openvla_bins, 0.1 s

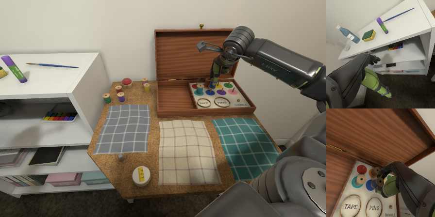R 223 -124 622, -1 72 69, 20 -67 71, 23, tips 16 27 124, 24 65 125, 6 65 125, -10 43 56, -22 42 51. L -463 42 307, 0 73 68, 52 58 -62, 96, tips 15 12 123, 21 -106 124, 4 -106 125, -13 -107 122, -28 -104 102. Base. Head -31 43. Camera 426, 0 -73 -68

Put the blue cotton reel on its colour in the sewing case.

128 129 129 128 128 128 23 128 128 128 128 128 128 128 128 128 128 128 128 128 128 128 128 128 128 128 128 128 255 128 128 128 128 128 128 128 128 128 128 128 128 128 128 128 128 128 128 128 128
